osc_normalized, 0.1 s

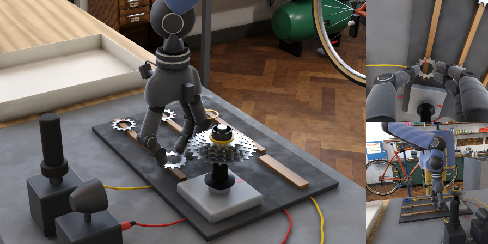R 873 -291 53, 0 0 -100, -100 -2 0, 33, tips 0 -27 176, 15 29 178, -15 28 178. Camera 1470 462 630, -56 -68 -47, -78 63 1

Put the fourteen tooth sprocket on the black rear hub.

[-0.001, 0.002, 0.047, 0.000, 0.000, 0.000, 0.76, 0.000, 0.000, 0.000, 0.000, 0.000, 0.000, 0.000, 0.000, 0.000]
